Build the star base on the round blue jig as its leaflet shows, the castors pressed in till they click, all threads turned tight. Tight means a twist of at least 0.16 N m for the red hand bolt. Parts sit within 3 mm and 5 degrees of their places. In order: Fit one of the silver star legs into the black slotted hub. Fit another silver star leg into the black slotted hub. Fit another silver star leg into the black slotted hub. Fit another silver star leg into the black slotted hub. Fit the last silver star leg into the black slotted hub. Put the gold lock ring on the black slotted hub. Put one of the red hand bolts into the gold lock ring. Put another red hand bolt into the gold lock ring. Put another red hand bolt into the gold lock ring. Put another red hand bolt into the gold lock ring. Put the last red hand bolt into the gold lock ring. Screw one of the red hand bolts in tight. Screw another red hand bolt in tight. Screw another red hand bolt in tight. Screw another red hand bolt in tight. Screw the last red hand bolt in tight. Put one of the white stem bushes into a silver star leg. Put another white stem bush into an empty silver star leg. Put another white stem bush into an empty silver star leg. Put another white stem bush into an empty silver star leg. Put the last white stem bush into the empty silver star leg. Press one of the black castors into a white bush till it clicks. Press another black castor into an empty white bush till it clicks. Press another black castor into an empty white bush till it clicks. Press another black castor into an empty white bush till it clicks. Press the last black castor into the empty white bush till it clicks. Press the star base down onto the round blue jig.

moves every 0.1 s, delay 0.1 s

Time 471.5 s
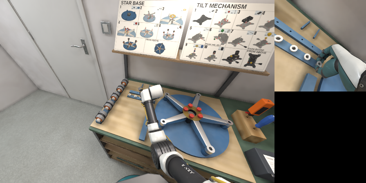C543 R536643379501600502531497595013t517534623i523561625m506563625r490540563l479539557e532622280 E487535

R500478500t499510497i499496499m499492497l501501498
R501468503500499500500t499508498i500498500m500494498r500500497l500500498
R502463508499496500500t499505499i500499500m501495499l500500498
R507473517499490500500t498504499i500500499m500496499r500501497l500500498
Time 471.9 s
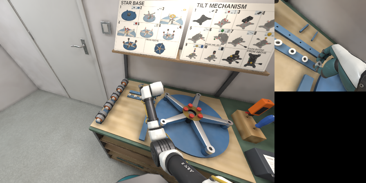C543 R536636380500600502530498595014t516533624i523561625m506563625r491540560l479540554e531620282 E487535

R513488525499484500500t499503499i500501500m500497499r499501499l500501499
R519493523499480500500t499502499r499502500
R523485517500480500500l500500501
R528481506500480500500t500504499i500499500m500496498r500501501
